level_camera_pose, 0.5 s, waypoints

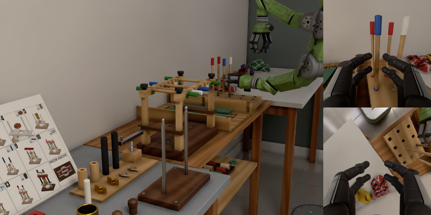R 537 264 2133, -3 100 -2, -90 -4 -44, 33, tips 18 -25 146, 18 25 147, -18 24 146, -18 -25 147. L 335 388 1965, -72 -1 69, 69 0 72, 23, tips 18 20 146, 18 -20 147, -18 -20 147, -18 20 147. Base. Camera 1301, 0 26 96, 100 2 0
R634566783497600498410496456033t500500500i500500500m500500500r500500500 L584597741428499569569500572023t500500500i500500500m500500500r500500500 B500500500

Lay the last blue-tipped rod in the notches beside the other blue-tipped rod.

Rt500499500m500499501r500501500 L581597744428500569569500572023m500501500
